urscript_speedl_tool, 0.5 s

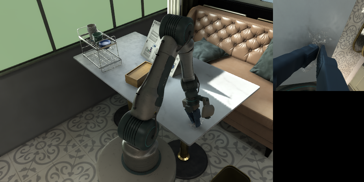R 265 949 889, 20 95 -26, 59 -32 -74, 1. Base. Camera 1717, -4 62 79, 100 7 0

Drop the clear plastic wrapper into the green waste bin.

speedl(in_tool([0.000, 0.072, -0.207, 0.00, 0.01, 0.00]), a=5)
rq_move(255)
set_base([0.000, 0.000, 0.000])
